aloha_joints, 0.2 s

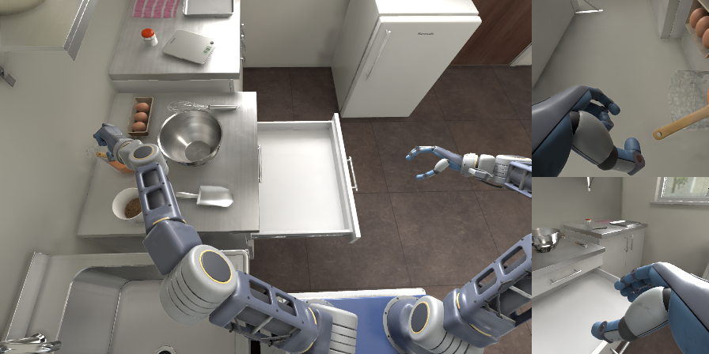R joints 30 23 -3 114 71 73 -77, 628 -181 377, -14 74 -65, 95 29 12, 51, tips 13 7 105, 18 70 105, 3 71 105, -10 71 102. L joints 74 47 48 76 52 -29 -120, 687 716 437, 5 77 -63, -86 -29 -42, 25, tips 13 -13 91, 14 -65 92, 5 -36 62, -8 -34 55. Torso joints 302. Camera 264 295 1086, 43 -3 -90, -4 -100 2
[1.291, 0.819, 0.831, 1.331, 0.908, -0.506, -2.102, 0.31, 0.013, -0.013, 0.091, 0.014, -0.065, 0.092, 0.005, -0.036, 0.062, -0.008, -0.034, 0.055, 0.516, 0.393, -0.054, 1.984, 1.235, 1.270, -1.340, 0.63, 0.013, 0.007, 0.105, 0.018, 0.070, 0.105, 0.003, 0.071, 0.105, -0.010, 0.071, 0.102, 0.302]

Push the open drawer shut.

[1.342, 0.715, 0.859, 1.443, 0.943, -0.516, -2.078, 0.31, 0.013, -0.013, 0.091, 0.014, -0.066, 0.092, 0.005, -0.036, 0.062, -0.008, -0.034, 0.055, 0.496, 0.523, -0.032, 1.906, 1.216, 1.234, -1.495, 0.53, 0.013, 0.011, 0.105, 0.018, 0.065, 0.105, 0.003, 0.066, 0.105, -0.010, 0.066, 0.102, 0.303]
